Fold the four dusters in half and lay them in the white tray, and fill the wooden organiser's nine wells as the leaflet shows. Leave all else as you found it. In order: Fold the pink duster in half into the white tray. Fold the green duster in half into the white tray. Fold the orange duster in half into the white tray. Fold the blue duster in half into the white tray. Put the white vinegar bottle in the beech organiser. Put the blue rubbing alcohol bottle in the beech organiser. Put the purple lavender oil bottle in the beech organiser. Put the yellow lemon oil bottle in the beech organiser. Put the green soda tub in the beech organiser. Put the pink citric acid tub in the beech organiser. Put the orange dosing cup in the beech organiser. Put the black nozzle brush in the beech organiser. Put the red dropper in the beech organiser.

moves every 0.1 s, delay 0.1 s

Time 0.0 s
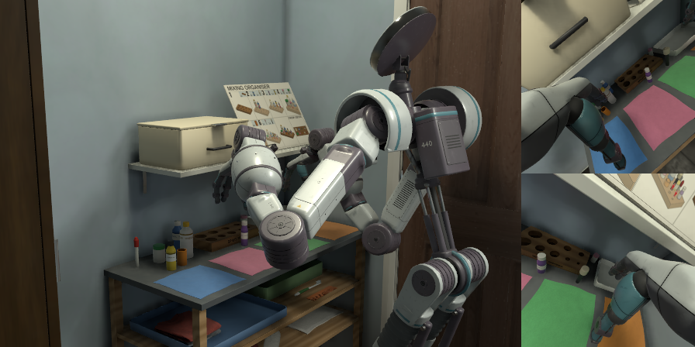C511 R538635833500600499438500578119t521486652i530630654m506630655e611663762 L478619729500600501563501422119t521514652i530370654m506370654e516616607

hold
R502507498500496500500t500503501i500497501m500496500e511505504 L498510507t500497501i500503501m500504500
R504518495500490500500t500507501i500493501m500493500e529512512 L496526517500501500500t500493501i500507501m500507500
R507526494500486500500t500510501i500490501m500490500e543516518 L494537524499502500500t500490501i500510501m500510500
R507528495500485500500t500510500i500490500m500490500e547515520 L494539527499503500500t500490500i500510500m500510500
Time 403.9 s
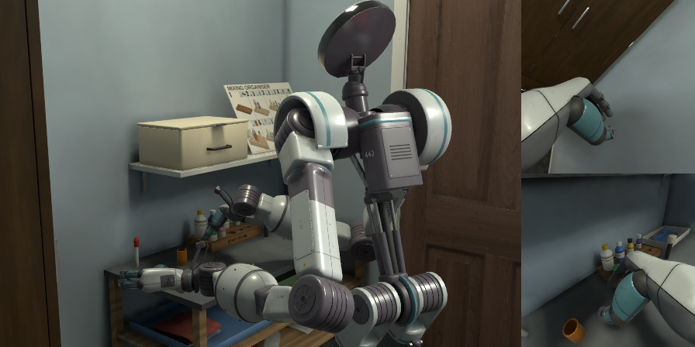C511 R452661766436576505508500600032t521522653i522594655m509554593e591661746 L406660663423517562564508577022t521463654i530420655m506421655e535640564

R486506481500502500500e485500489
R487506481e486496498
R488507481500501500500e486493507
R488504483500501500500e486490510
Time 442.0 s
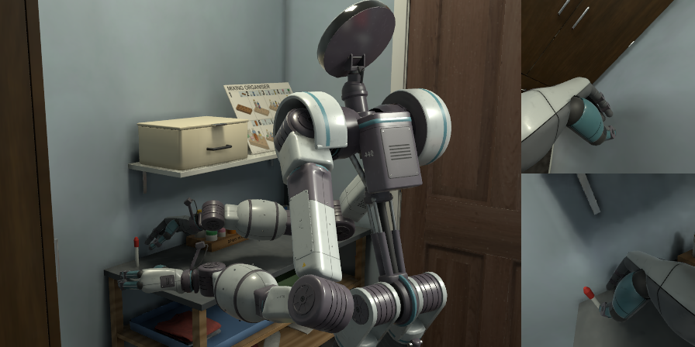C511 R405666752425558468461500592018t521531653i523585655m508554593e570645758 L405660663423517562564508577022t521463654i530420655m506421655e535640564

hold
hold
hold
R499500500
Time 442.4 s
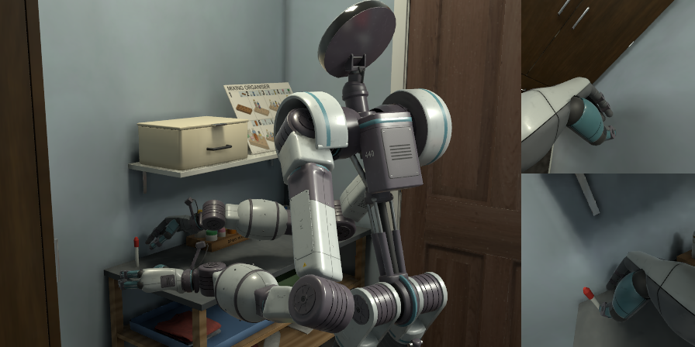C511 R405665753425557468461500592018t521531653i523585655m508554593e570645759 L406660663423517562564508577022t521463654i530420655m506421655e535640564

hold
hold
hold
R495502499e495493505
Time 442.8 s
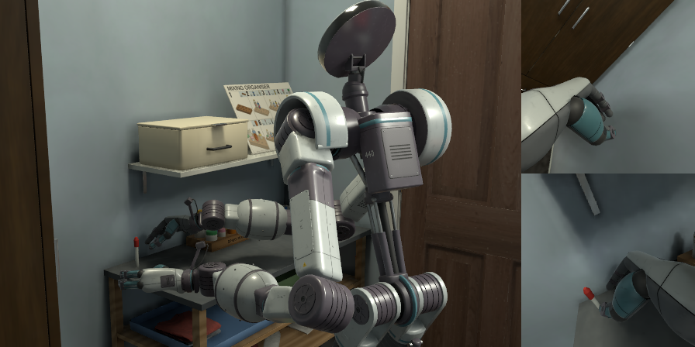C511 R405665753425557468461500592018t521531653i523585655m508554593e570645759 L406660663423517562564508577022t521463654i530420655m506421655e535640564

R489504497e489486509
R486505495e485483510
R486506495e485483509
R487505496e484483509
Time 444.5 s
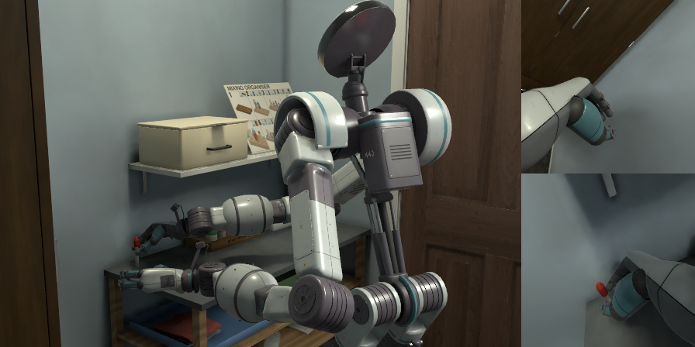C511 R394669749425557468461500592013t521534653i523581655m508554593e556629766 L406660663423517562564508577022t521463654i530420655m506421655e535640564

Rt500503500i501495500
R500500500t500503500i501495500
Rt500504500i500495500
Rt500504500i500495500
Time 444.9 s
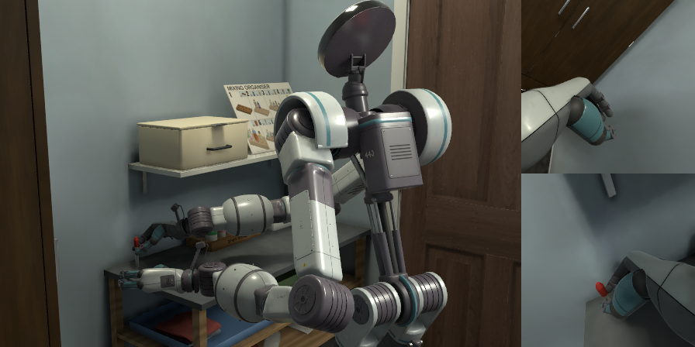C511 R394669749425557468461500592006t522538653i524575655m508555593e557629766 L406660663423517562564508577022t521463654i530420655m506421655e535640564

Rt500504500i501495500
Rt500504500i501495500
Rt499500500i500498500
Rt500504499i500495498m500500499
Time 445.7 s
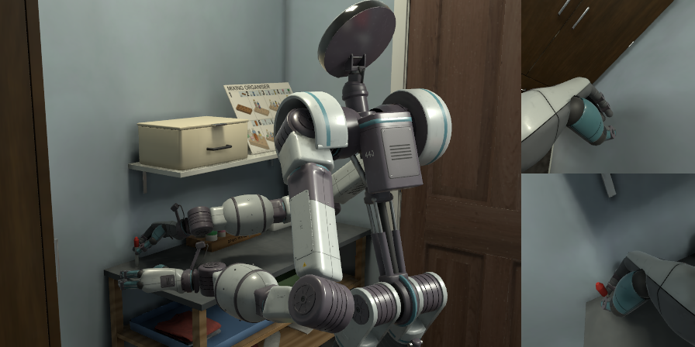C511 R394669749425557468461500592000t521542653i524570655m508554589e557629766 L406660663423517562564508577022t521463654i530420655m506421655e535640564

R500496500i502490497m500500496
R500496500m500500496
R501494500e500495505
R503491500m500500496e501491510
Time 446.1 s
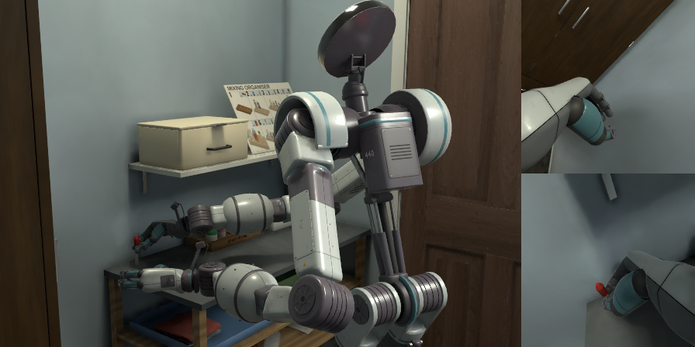C511 R394668749425557468461500592000t521543653i525570655m508554584e557629767 L406660663423517562564508577022t521463654i530420655m506421655e535640564

R504488501e502488513
R505489501t503509498m500500497e502487513
R510489503500501500500m500501498e506492513
R519490504500503500500e515500513
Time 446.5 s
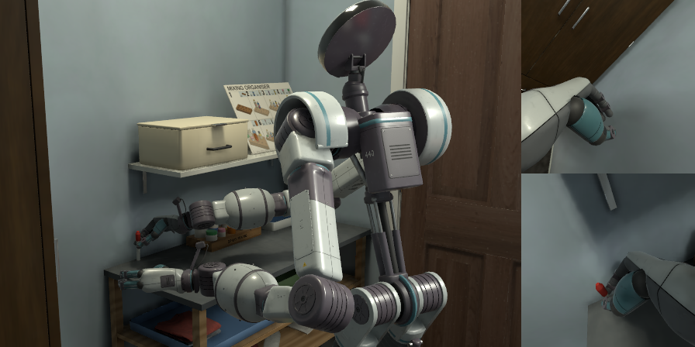C511 R396663749424557468461500592000t521543653i525570655m508554580e557624771 L406660663423517562564508577022t521463654i530420655m506421655e535640564

R527492505500505500500e521507511
R529491506500506500500e523511507
R528491506500507500500e523515503
R528493506500507500500e522514502
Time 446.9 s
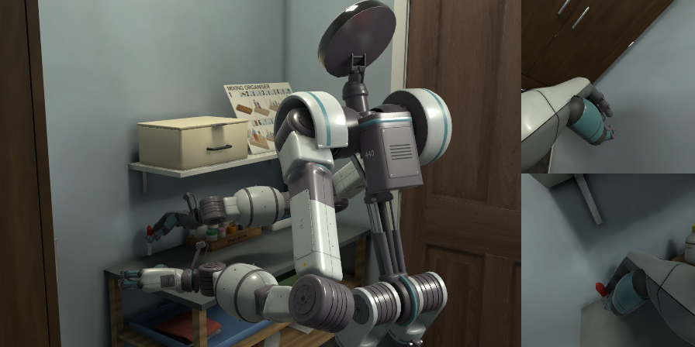C511 R407659752422558474468500595000t521543653i525570655m508555579e565626776 L406660663423517562564508576022t521463654i530420655m506421655e535640564

R530493508500507500500e524511505
R534495513500507500500e528509508
R539499518500508500500e531510509
R540499519500508500500e533510508
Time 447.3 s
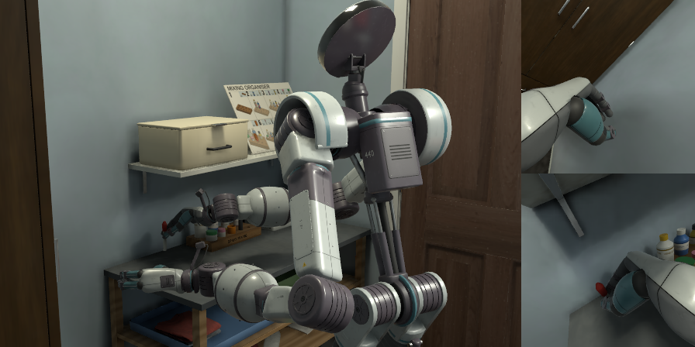C511 R420657756420558482478500598000t521543653i525570655m508555579e575631778 L405660663424517562564508576022t521463654i530420655m506421655e535640564

R540499518500508500500e532509507
R539499518500509500500e532507506
R539500518500509500500e531507505
R539498519500508500500e531506505
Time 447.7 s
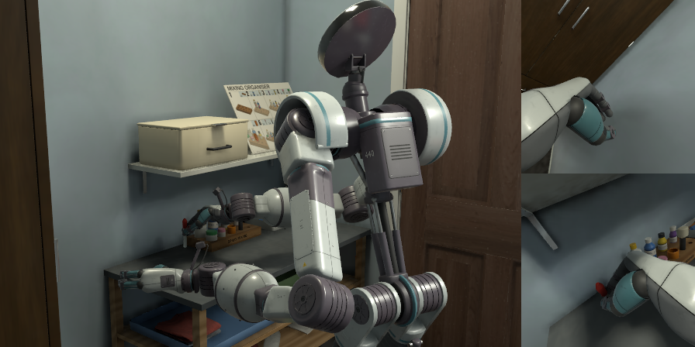C511 R437656765418557492491500600000t521543653i525570655m508555579e589635781 L406660663424517562564508576022t521463654i530420655m506421655e535640564

R531500515500507500500e525505504
R516500508
hold
Rt503510497m500501499
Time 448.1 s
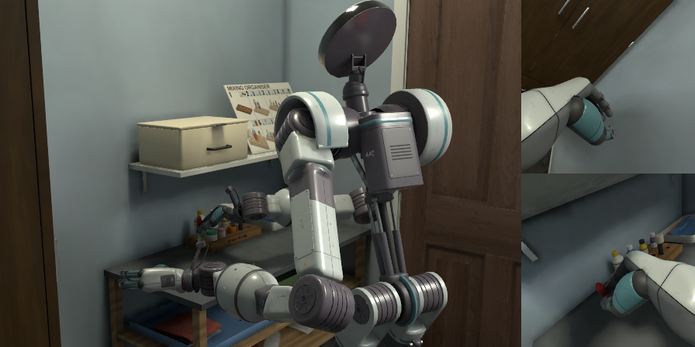C511 R448656770418557498498500600000t521543653i525570655m508555579e599637783 L406660663423517562564508577022t521463654i530420655m506421655e535640564

hold
Re502506494
Re504518483
Re506526473
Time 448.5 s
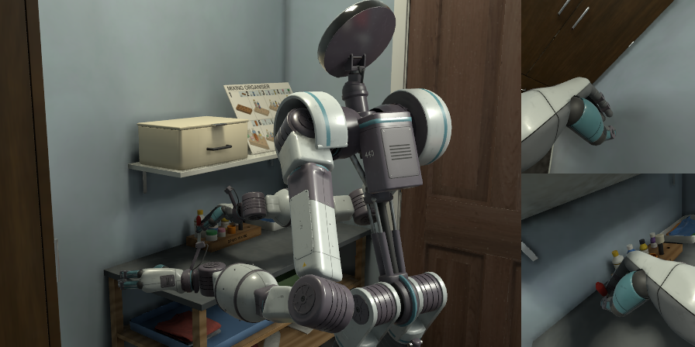C511 R447656770418557498498500600000t522543653i525570655m508556579e599637782 L406660663423517562564508577022t521463654i530420655m506421655e535640564

Re506529469
Re505527467
R500501499e504527466
Re502525465
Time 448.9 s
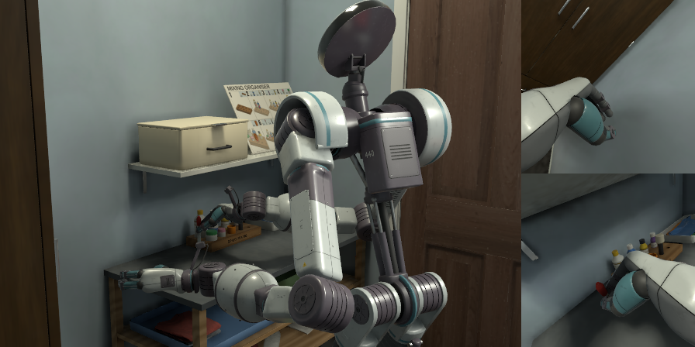C511 R447656770418558498498500600000t522543653i525570655m508556579e601648770 L406660663423517562564508577022t521463654i530420655m506421655e535640564

Re501524463
Re500522462
Re499521461
Re497520460
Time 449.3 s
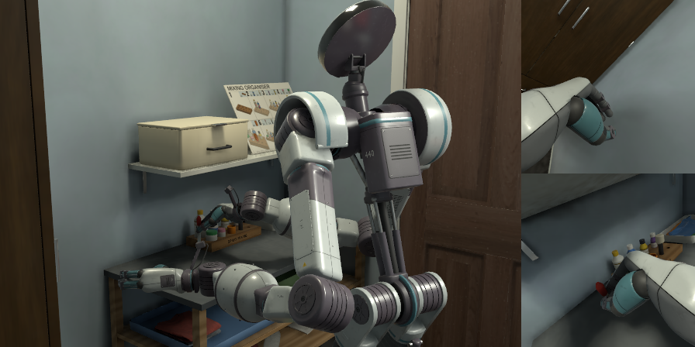C511 R447656770418558498498500600000t522543653i525570655m508556579e601658755 L406660663423517562564508577022t521463654i530420655m506421655e535640564

R500501500e496518459
Re495515458
Re494512461
hold
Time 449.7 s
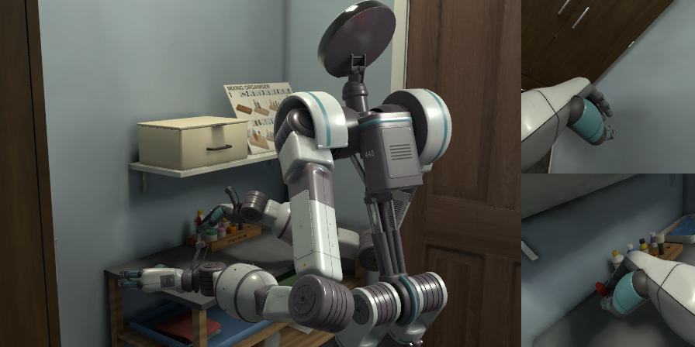C511 R447656770418557498498500600000t522543653i525570655m508556579e600666739 L406660663423517562564508577022t521463654i530420655m506421655e535640564

R501501500
hold
hold
Rt504510497
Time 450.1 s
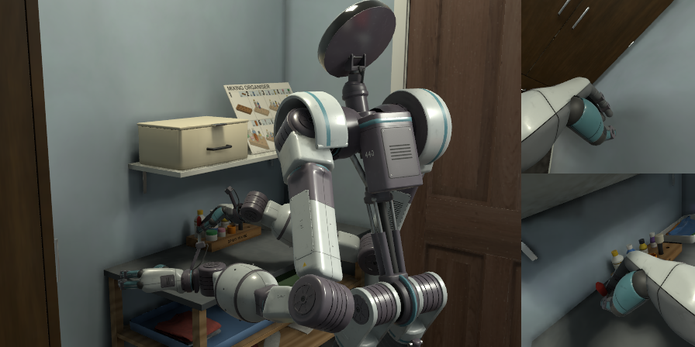C511 R447656770418557499498500600000t522543653i525570655m508556579e599667733 L406660663423517562564508577022t521463654i530420655m506421655e535640564

R501500501
R510500512500503500500
R521500524500507500500
R528500531499509500500
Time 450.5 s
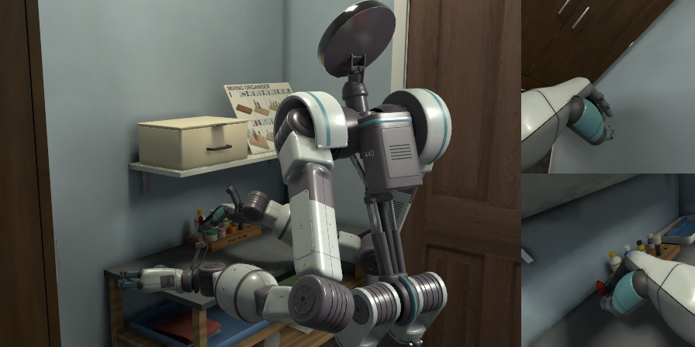C511 R450656773418557501501500600000t523543653i525570655m508556579e600667733 L405660663423517562564508577022t521463654i530420655m506421655e535640564

R529500532500510500500e514502501
R528500532500510500500e517497517
R527501532500510500500e518495523
R528500533500510500500e516497515
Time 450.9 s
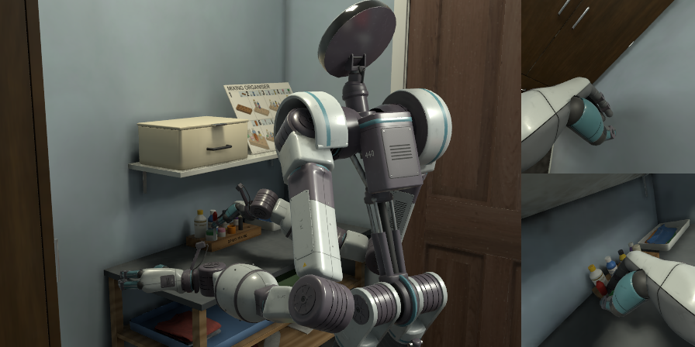C511 R462656787419557512515500599000t523543653i525570655m508556579e607668735 L406660663423517562564508577022t521463654i530420655m506421655e535640564

R528500532500510500500e516496515
R527499531500510500500e517493523
R527500532500510500500e515493519
R527502533500510499500e512497509
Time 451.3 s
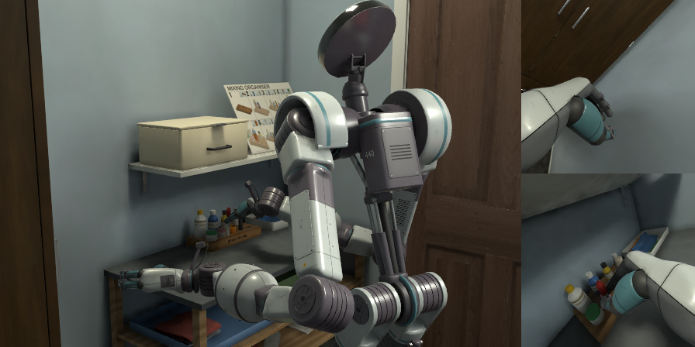C511 R474656801421557524529500596000t523543653i525570655m508556579e614666743 L406660663423517562564508577022t521463654i530420655m506421655e535640564

R526501533500510499500e508499503
R526501533500510500500e507499503
R526500533500510500500e506499503
R526501534500510500500e505499503
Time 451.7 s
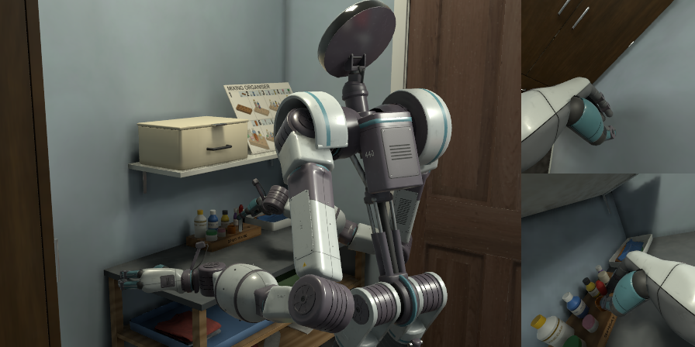C511 R485657816425557534542500591000t523543653i525570655m508556579e618665746 L406660663423517562564508577022t521463654i530420655m506421655e535640564

R525502534500510500500e504498504
R526501534501511500500e503498505
R525500533501511499500e501498505
R516501529500508499500e497497506
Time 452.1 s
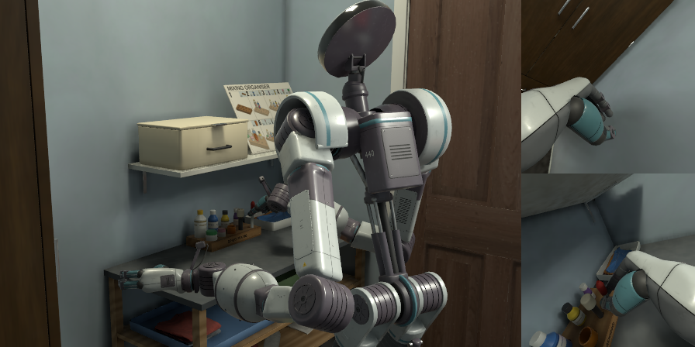C511 R496657831431557545555500583000t523543653i525570655m508556579e621664748 L406660663423517562564508577022t521463654i530420655m506421655e535640564

R505501525500505500500e492496507
R499502522500504500500t501510498e490496508
R499502521500504500500
R500499514
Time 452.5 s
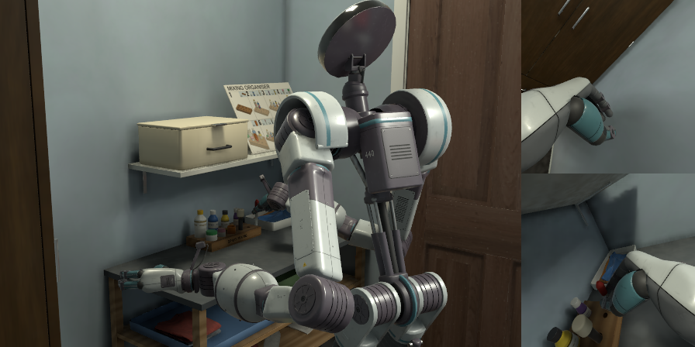C511 R499658842435557550561500579000t523543653i525570655m508556579e618662751 L406660663423517562564508577022t521463654i530420655m506421655e535640564

R500500505
hold
hold
hold
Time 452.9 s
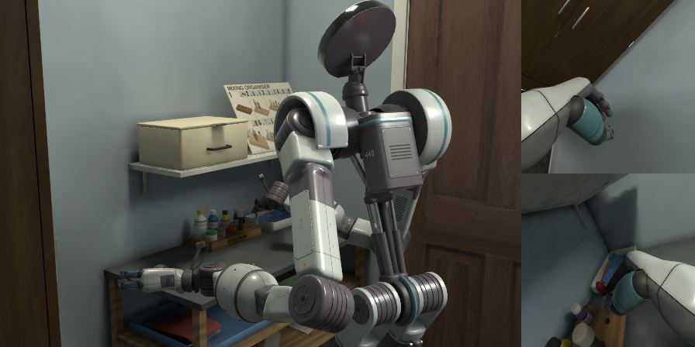C511 R499658844436557551562500578000t523543654i525570655m508556579e617662752 L406660663423517562564508577022t521463654i530420655m506421655e535640564

hold
R497501500500495500500
R495501501501490500500
R494500502501487500500
R494500501500486500500e521492514
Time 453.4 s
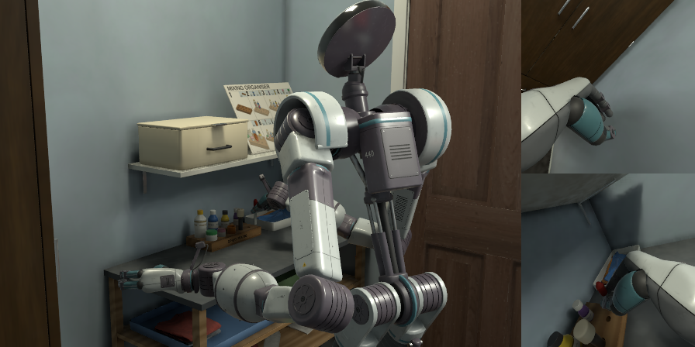C511 R498658844433557547557500582000t523543654i525570655m508556579e619661753 L405660663423517562564508577022t521463654i530420655m506421655e535640564

R493500501500486500500e521491516
R493500502501486501500e520490515
R493501502501486501500e519490515
R493500501501486501500e518488516
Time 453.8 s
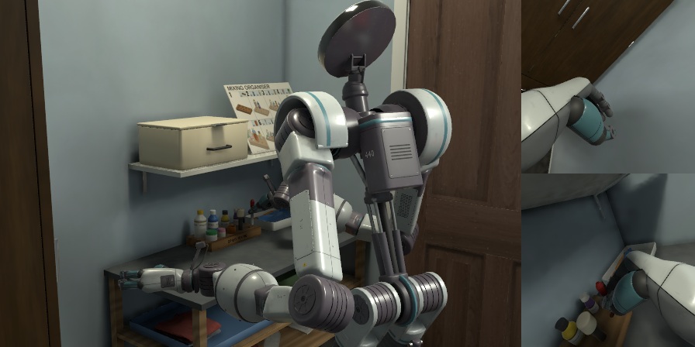C511 R494659844425557534540499592000t523543654i525570655m508556579e627658759 L406660663423517562564508577022t521463654i530420655m506421655e535640564

R493501501500486500500
R493500502500487500500
R496500501500491500500
hold
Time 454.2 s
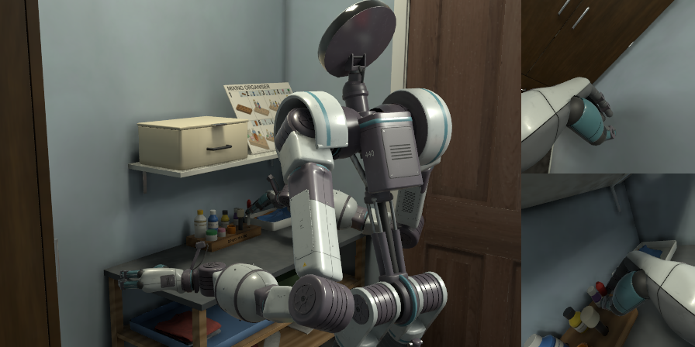C511 R491659844419556519522498598000t523543654i525570655m508556579e633653766 L406660663423517562564508577022t521463654i530420655m506421655e535640564

hold
hold
hold
hold
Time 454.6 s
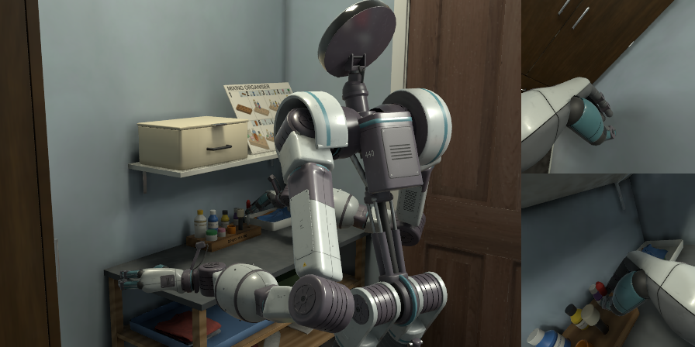C511 R491659844419556516519498598000t523543654i525570655m508556579e634652767 L406660663423517562564508577022t521463654i530420655m506421655e535640564

hold
R500499501
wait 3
R501501500
hold
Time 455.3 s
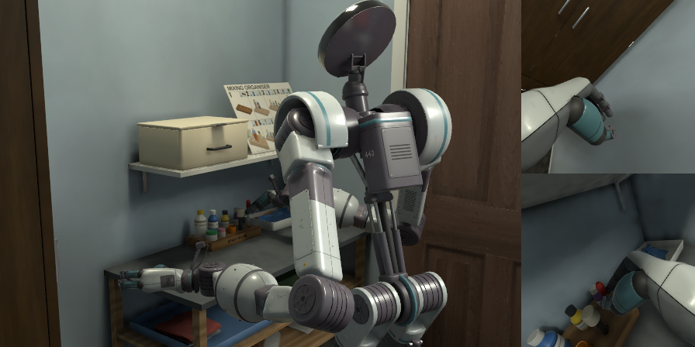C511 R491659844419556516519498598000t523543654i525570655m508556579e634652767 L406660663423517562564508577022t521463654i530420655m506421655e535640564

R501501501
R500502501
R500502500
R500502499
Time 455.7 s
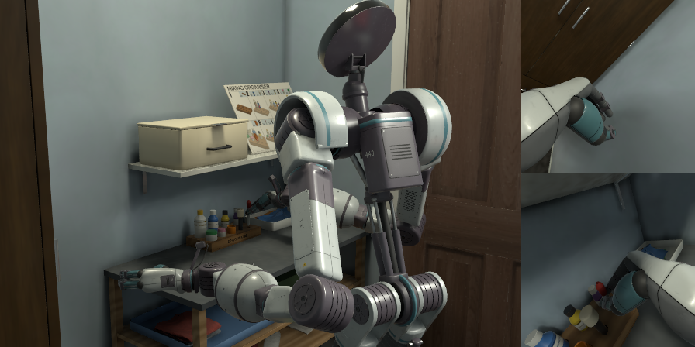C511 R491659844419556516519498598000t523543654i525570655m508556579e634652767 L406660663423517562564508577022t521463654i530420655m506421655e535640564

R500501500
R500502500
hold
R500502500
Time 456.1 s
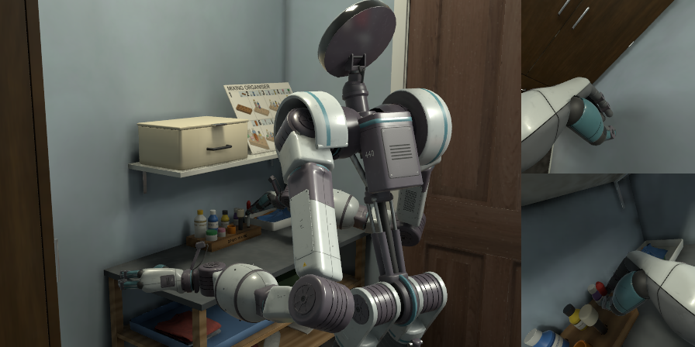C511 R491660844419556516519498598000t523543654i525570655m508556579e634652767 L406660663423517562564508577022t521463654i530420655m506421655e535640564

R500502500
R500502500
R500502500
hold
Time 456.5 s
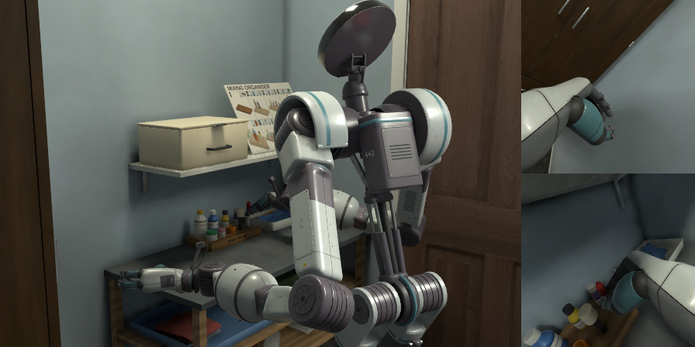C511 R491660844419556516519498598000t523543654i525570655m508556579e634652766 L406660663423517562564508577022t521463654i530420655m506421655e535640564

R500502500
R500502500
R500504500
R500500500
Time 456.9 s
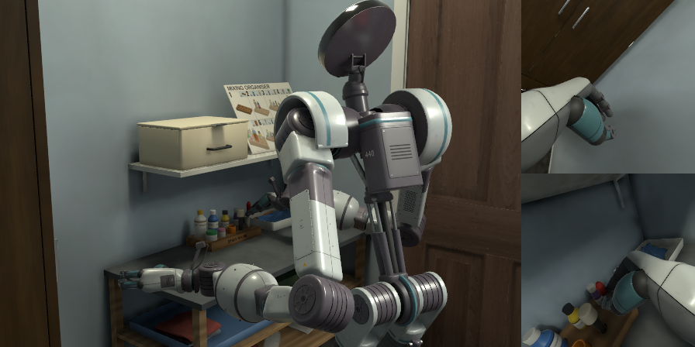C511 R491661844419556516519498598000t523543654i525570655m508556579e634653766 L406660663423517562564508577022t521463654i530420655m506421655e535640564

hold
hold
hold
hold
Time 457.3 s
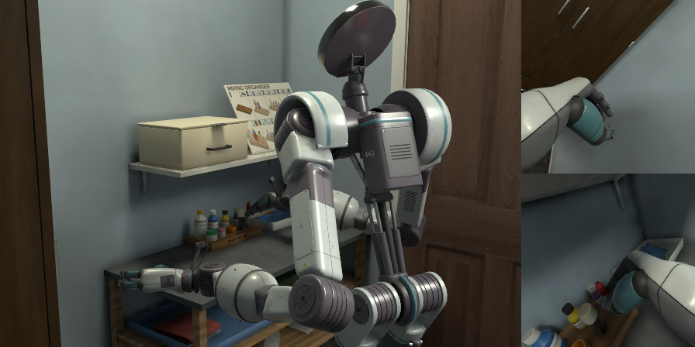C511 R491661844419556516519498598000t523543654i525570655m508556579e634653766 L406660663423517562564508577022t521463654i530420655m506421655e535640564

hold
hold
R500501500
hold
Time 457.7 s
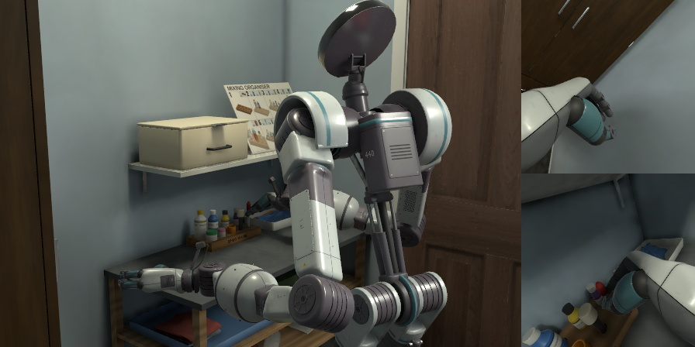C511 R491661844419556516519498598000t523543654i525570655m508556579e634653766 L406660663423517562564508577022t521463654i530420655m506421655e535640564

R500502500
hold
R500502500
hold
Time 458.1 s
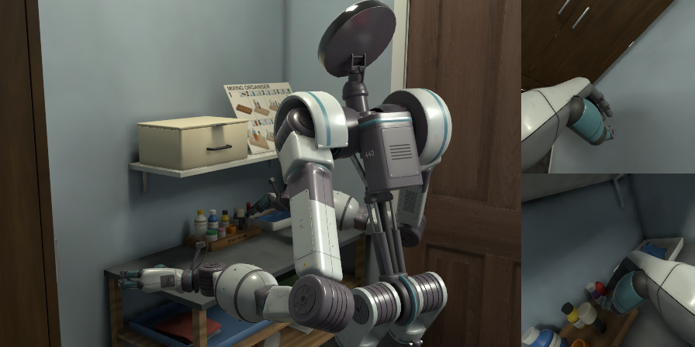C511 R491661844419556516519498598000t523543654i525570655m508556579e634653766 L406660663423517562564508577022t521463654i530420655m506421655e535640564

R500502500
R500502500
R500503500
R500503500
